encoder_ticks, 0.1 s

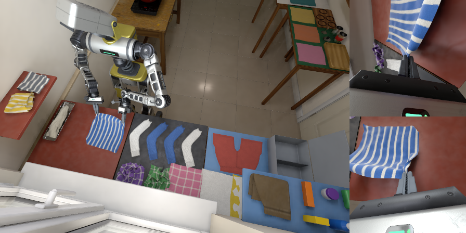R joints -8 29 -37 130 -4 -73 33, 352 -124 855, 61 13 -78, 26 -97 4, 2. L joints 57 32 -112 122 -1 -87 18, 372 90 848, 71 -1 -70, -70 1 -71, 3. Torso joints 475. Base. Camera 776 557 1980, -43 -9 -90, -25 97 2
1960,2383,1624,3530,1998,1219,2422,2,2698,2415,775,3436,2040,1055,2248,3,475,0,0,2048

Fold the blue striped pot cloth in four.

1933,2402,1604,3529,1981,1236,2437,4,2669,2408,755,3435,2004,1039,2267,0,474,0,0,2048
